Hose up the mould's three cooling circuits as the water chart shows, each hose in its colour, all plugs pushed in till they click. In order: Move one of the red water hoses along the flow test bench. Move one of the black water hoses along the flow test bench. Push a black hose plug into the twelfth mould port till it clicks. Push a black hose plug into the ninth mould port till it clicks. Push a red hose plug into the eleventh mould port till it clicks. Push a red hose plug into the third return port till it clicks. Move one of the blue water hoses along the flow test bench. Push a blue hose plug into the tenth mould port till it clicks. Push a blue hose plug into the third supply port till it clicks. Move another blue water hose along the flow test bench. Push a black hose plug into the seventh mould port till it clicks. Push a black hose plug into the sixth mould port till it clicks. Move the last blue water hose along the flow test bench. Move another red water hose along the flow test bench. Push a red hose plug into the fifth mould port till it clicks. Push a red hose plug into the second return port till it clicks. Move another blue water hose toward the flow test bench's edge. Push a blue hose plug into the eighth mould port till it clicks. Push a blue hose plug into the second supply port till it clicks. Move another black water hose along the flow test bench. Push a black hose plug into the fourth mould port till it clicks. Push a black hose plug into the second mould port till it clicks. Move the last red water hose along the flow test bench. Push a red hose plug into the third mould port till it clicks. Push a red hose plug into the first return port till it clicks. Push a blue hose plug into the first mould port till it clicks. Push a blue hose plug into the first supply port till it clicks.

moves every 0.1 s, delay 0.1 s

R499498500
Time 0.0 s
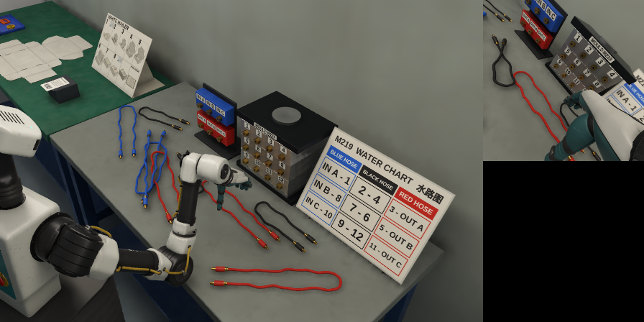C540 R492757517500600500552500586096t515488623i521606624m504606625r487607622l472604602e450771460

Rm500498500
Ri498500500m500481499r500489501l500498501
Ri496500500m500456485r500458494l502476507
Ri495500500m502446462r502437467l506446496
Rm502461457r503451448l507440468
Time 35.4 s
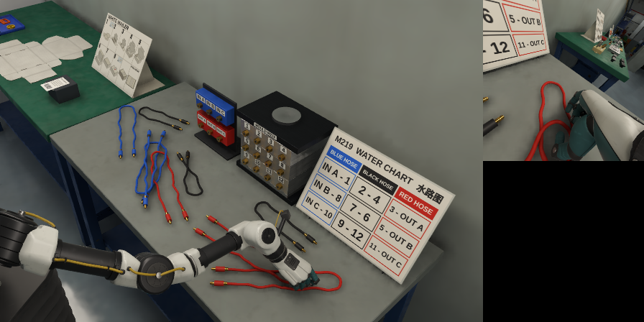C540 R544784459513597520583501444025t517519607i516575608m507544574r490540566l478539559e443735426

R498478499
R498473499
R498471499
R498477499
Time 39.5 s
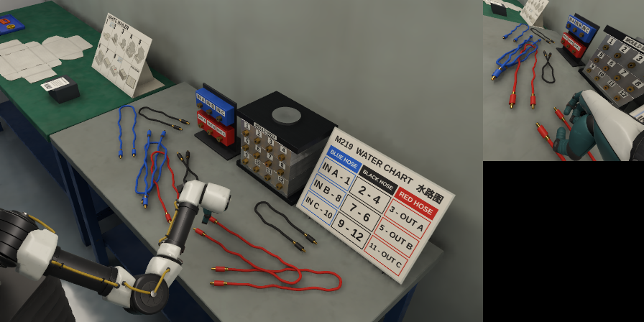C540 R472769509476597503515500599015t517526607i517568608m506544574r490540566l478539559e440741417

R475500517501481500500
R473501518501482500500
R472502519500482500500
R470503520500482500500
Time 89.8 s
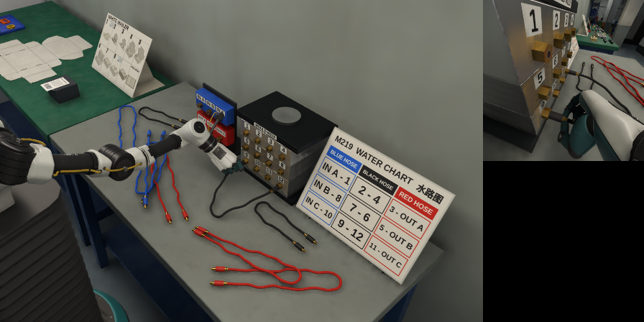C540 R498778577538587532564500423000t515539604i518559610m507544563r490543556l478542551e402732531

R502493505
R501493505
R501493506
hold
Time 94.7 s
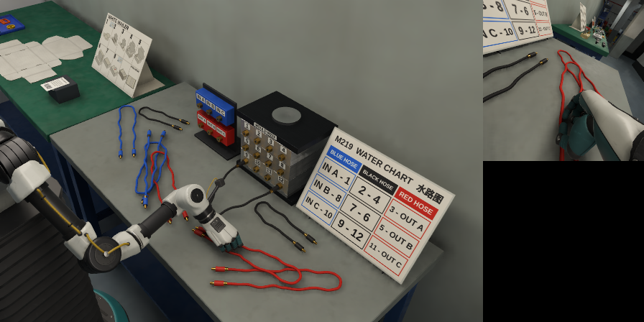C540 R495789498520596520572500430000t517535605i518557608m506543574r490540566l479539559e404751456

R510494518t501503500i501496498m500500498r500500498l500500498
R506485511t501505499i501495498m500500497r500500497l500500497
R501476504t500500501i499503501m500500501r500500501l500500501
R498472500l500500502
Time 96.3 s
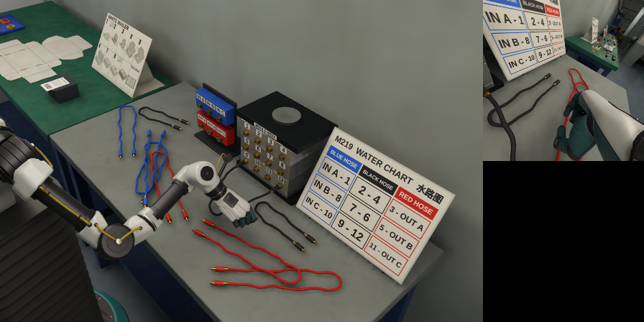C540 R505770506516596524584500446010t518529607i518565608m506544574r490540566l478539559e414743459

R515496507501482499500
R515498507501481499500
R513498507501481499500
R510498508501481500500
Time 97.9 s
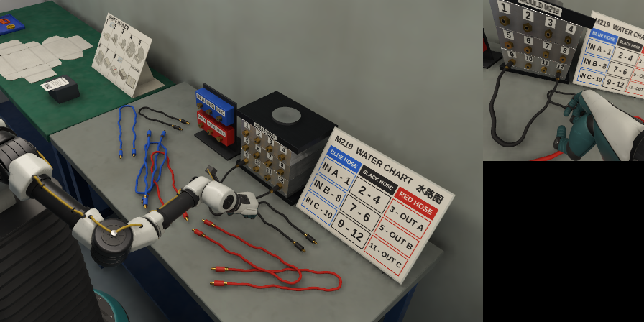C540 R499770512483594530588500548010t518529607i518565608m506544574r490540566l478539559e420718437

R482499499501481501500
R481500499501482501500
R481501499501482500500
R480503500501482501500
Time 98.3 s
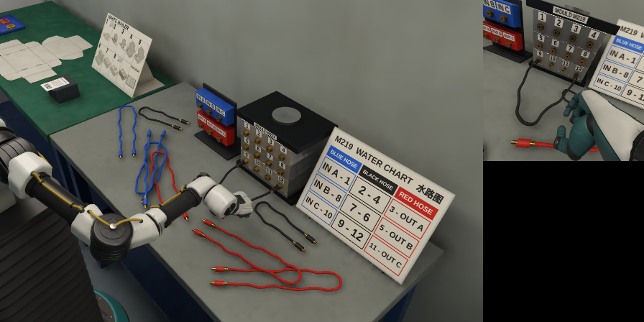C540 R491771512475593526572500570010t518529607i518565608m506544574r490540566l478539559e421713436

R482504500501484501500
R484505500500486501500
R488507500500490500500
R490508500500494500500
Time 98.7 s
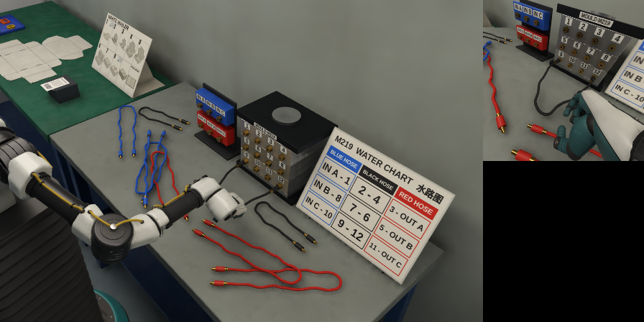C540 R485773512469593521556500583010t518529607i518565608m506544574r490540566l478539559e421715437

R494507499
R496503499500499500500
R498500500
hold
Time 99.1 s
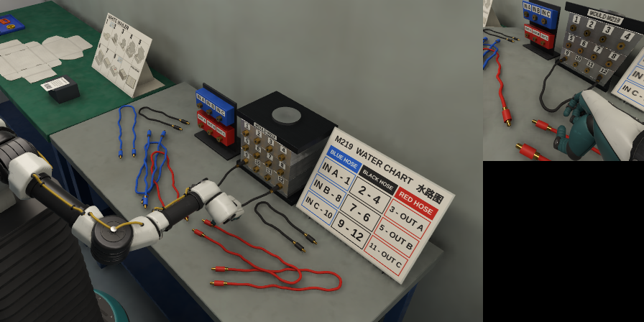C540 R483776511469593521554500584010t518529607i518565608m506544574r490540566l478539559e420716437

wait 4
R498499500
hold
R498498500
hold
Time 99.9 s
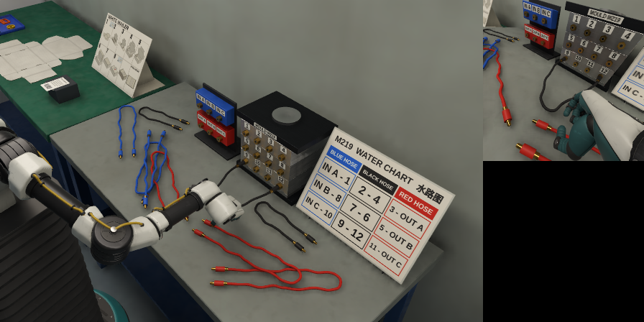C540 R483776511469593521554500584010t518529607i518565608m506544574r490540566l478539559e420716437

hold
R493507502
R488516505
R486521506
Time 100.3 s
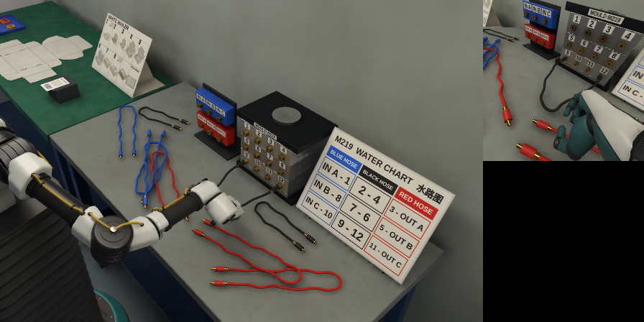C540 R482778512469593520554500584010t518529607i518565608m506544574r490540566l478539559e419718437

R487521506
R490520504499499501500
R495516503
R498511502500500500500
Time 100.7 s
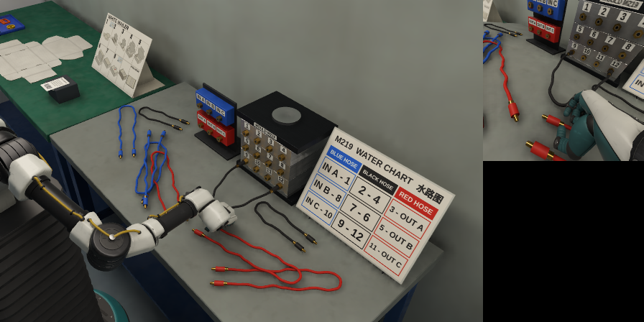C540 R478787514468593520553501584010t518529607i518565608m506544574r490540566l478539559e417726439

R498507501
R498503500
hold
hold
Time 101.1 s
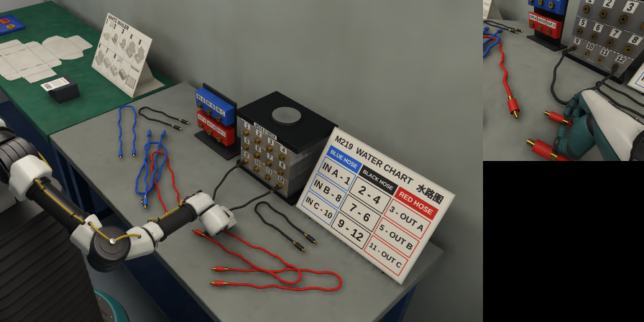C540 R477791514468593520554500584010t518529607i518565608m506544574r490540566l478539559e416728440

hold
Rt500505500i501495500
hold
Ri501495500
Rt500502500i500495500
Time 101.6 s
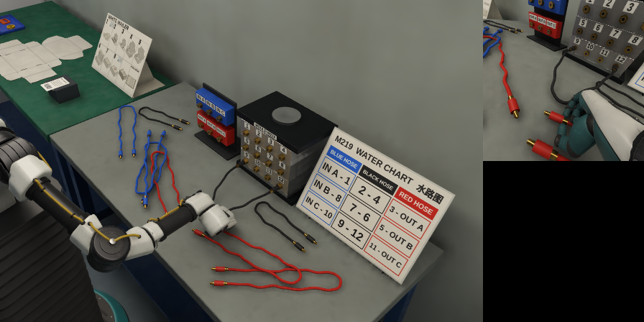C540 R477791514468593520554500584004t518533607i518560608m506544574r490540566l478539559e416728440

Rt500501498i500496498
Rt501509495i502490494m500500497r500500497l500500498
Rt502513493i503487492l501500497
Rt501508497i502492497m500500497r500500497
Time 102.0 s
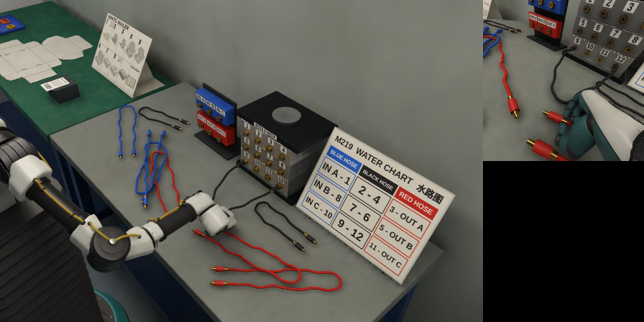C540 R477791514468593520554500584000t518535605i519557607m506544572r490540564l479539558e416728440

Ri501493497m500500497r500500497l501501497
Rm500500497
Rt500508496i500492496m500500497r500500497l500500498
Rm500500497r500500497l500500498
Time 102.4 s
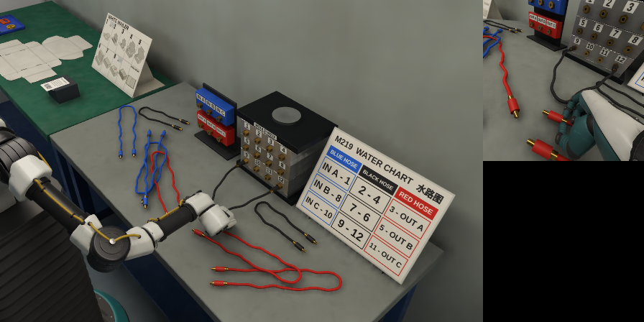C540 R477791514468593520554500584000t518535606i519557607m506544568r491540561l479540555e416728440

hold
Rt501509496i502491496m500500497r500501497l500501498
R500493501m500500497
R501482502t501510495i502490495r499501498
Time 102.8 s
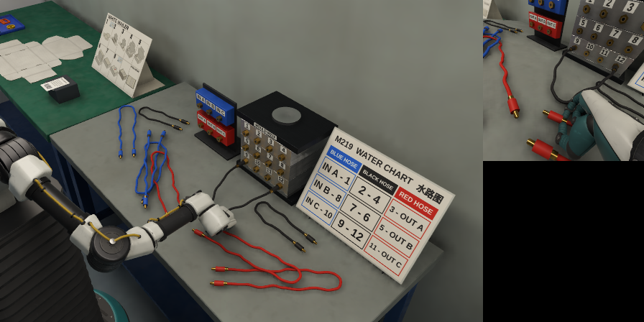C540 R477790514468593520554500584000t518535606i519556608m506544564r491541557l479541552e416728440

R504473505500503500500i501489494m500501498r499501499l500501499
R508470508500509500500t501511494
R511472511500514501500r500502499
R512478512501517501500t501512494i502489494
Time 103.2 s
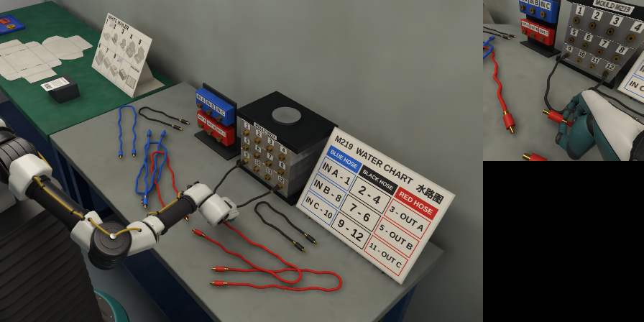C540 R481779517470592523563501578000t518535606i519556608m506545563r490542556l478542551e418721438

R513482513502519501500
R512486513502519501500t501512493i502488493
R512488513501519501500t501513493
R512490513501519501500t501514492i501487492
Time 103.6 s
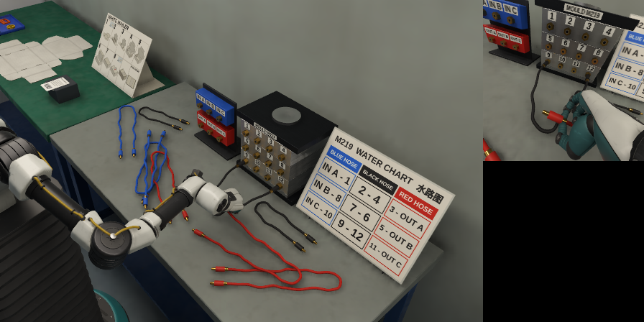C540 R487773523476591533581501558000t518536606i523555608m506545563r490543556l478542551e418725439

R511492513501519500500t502515492i499487492
R510493513502519500500t502514492
R510493512502519500500
R511494512501519500500t503516491i503485490
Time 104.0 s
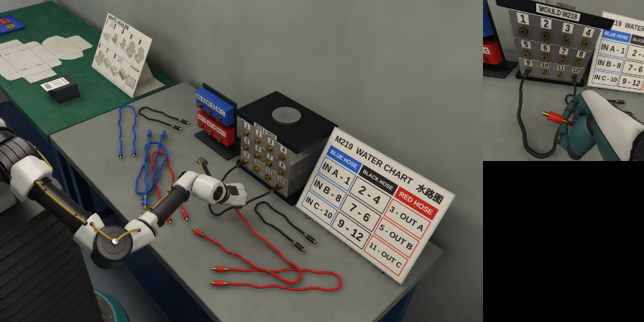C540 R493771528485590540594500534000t516536606i519556608m506545563r490543556l478542551e416734446

R511495513501519500500t504517490i504484489
R511496514502519500500t504518489i504483488
R511497513502519500500
R511498513501519500500i504483489
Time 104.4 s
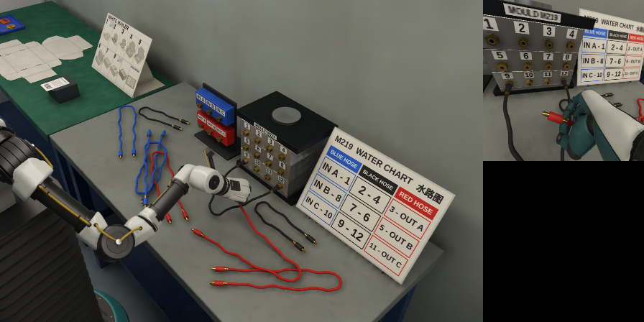C540 R499769534497589545600500506000t516536606i519555607m506545563r490543556l478542551e413744459

R511498514501519500500
R511498515501519499500
R510498514501519499500
R509499513501519499500
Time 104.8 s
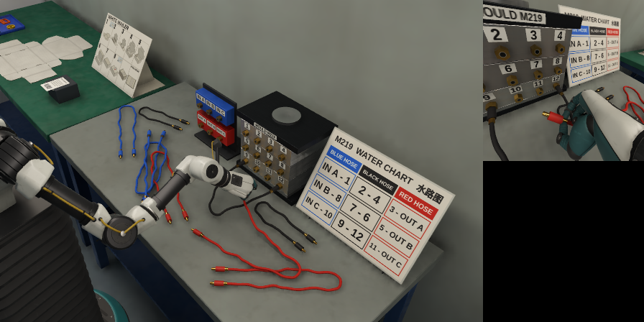C540 R504769539509588546598500479000t516536606i519555607m506545563r490543556l478542551e411749477

R510500513501519499500
R510501513501519499500
R509502513502520499500
R507504511501519499500
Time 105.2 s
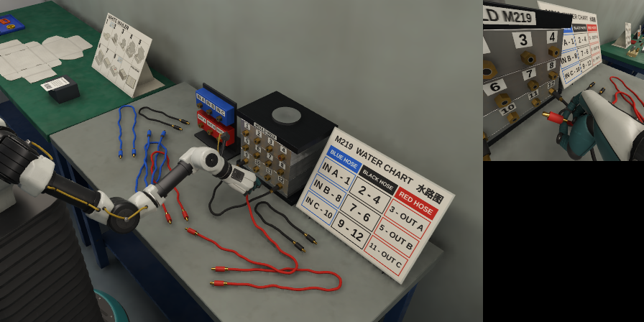C540 R509770545523587544588501453000t516536606i519555607m506545562r490543556l478542551e410749493

R503508508501519499500
R498511503501519499500
R496514501501517499500
R500513503501515499500
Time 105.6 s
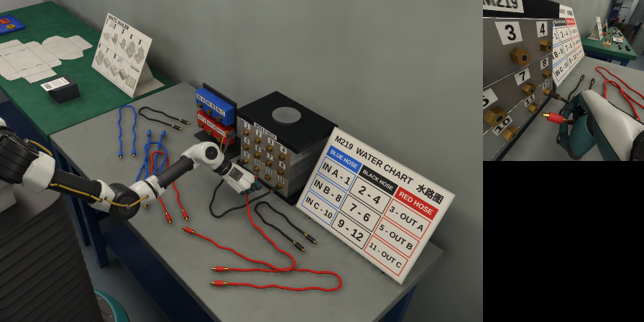C540 R511776547534586537573501431000t516536605i519555607m506545563r490543556l478542551e408747503

R504510506500510499500
R505507507500505499500
R504504506500502499500
R502501503
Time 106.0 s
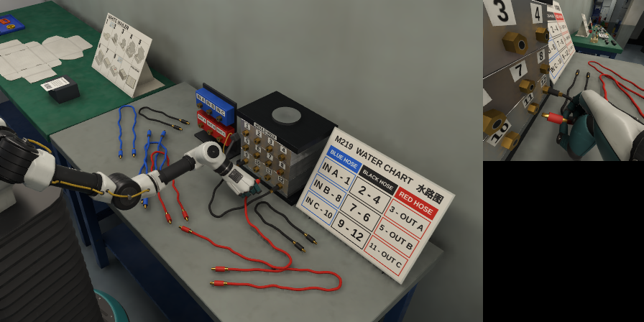C540 R513780549539586534566500425000t516536605i519555607m506545563r490543556l478542551e408743510

hold
hold
hold
hold
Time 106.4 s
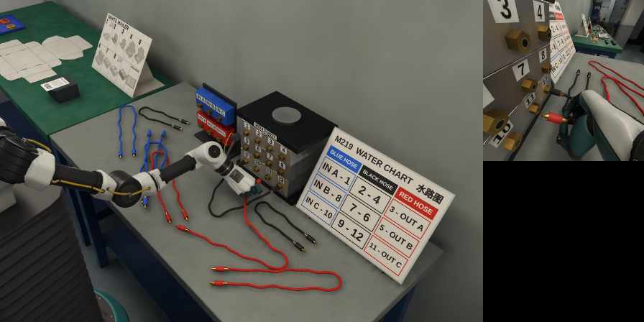C540 R513780549539586534566500425000t516536605i519555607m506545563r490543556l478542551e409742511

R503501498
R507504497
R508503498
R506500501
